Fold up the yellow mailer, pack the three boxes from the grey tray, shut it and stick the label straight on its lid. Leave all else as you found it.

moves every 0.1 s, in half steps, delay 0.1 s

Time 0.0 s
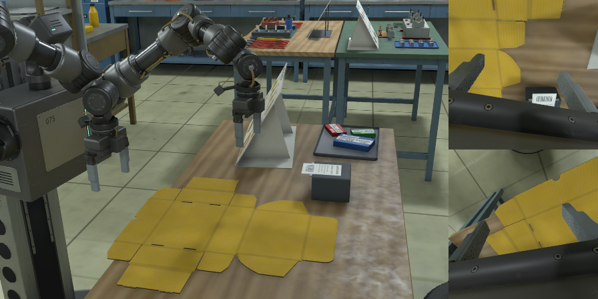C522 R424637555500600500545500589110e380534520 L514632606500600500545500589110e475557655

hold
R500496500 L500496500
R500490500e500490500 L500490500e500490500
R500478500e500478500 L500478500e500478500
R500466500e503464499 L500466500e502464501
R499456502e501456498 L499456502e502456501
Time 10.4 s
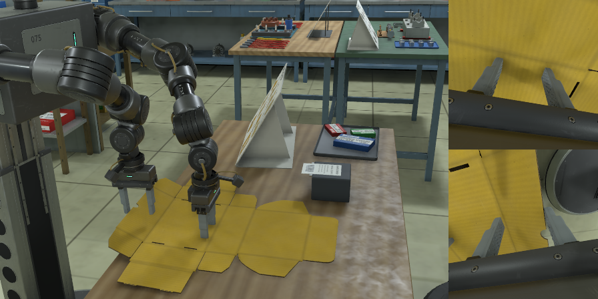C522 R439666565506600498403506524061e428560518 L484676556501600500475500403060e466577607

R468536508496500485500e507532514
R471560507495500482500e501572513
R494552501e494568498
R514526497e490544486
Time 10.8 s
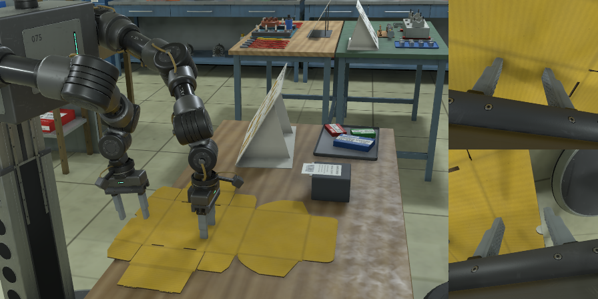C522 R434674566516599496405517525060e428569520 L484677556501600500475500403060e466577607

R527490492499500494500e495500489
R527468492498500492500
R534446492496500485500
R547436488494500479500
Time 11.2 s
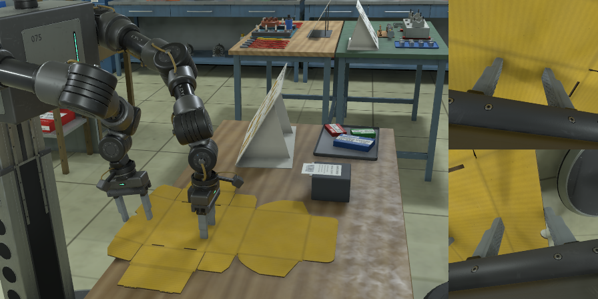C522 R438669565520598495405521524061e428566518 L484677556501600500475500403060e465577607

R562436483494500477500
R562444483494500479485
R563460482494500479500
R559478484494500479464e504482505
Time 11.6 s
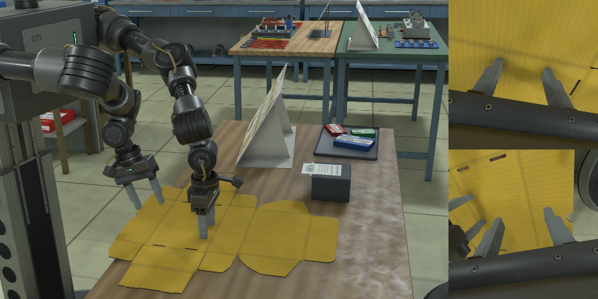C522 R449658562534594491409535523052e428558518 L484677556501600500475500403060e465577607

R556502484494500479500
R555518486494500479500
R555532486494500479500
R552536487496500481500
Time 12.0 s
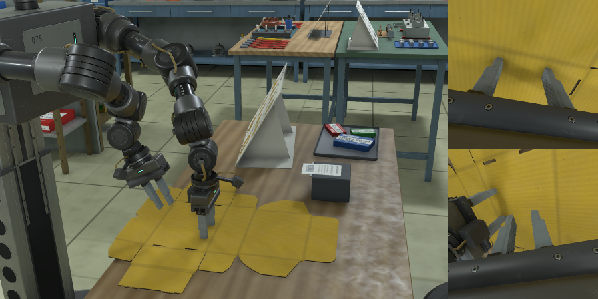C522 R460661560546588488415548522024e429561519 L484677556500600500475500403060e466577607

R535526490497500486500
R516512494
hold
hold
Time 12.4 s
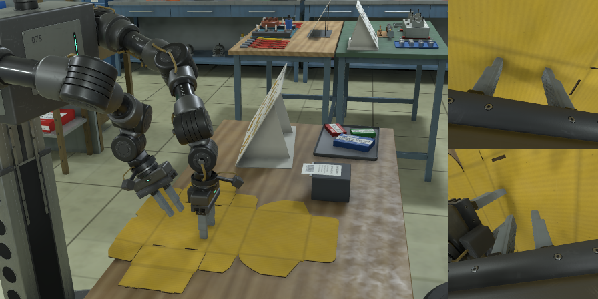C522 R464664558552585487418553521024e428565519 L484677556500600500475500403060e466577607

hold
hold
hold
R503504499
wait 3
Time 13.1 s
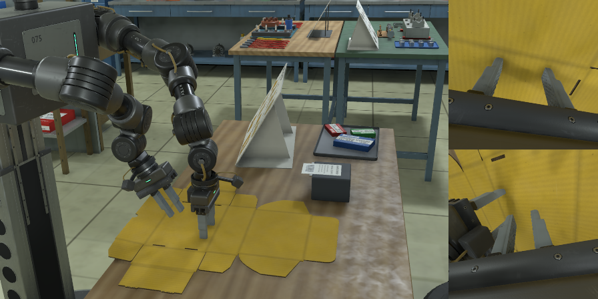C522 R464664558552585487418553521024e428565519 L484677556500600500475500403060e466577607

R463500509502500504512e503496507
R423500518502500508523e508498520
R396500527503500509500e513500530
R396502527501500510524e519508544
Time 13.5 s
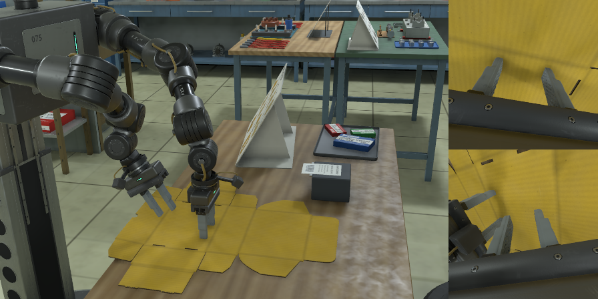C522 R453664561549587488416550522047e429565521 L484677556500600500475500403060e465577607

R397504525502500511500e518508553
R407510524501498510500
R434532516502500508500
R466552508
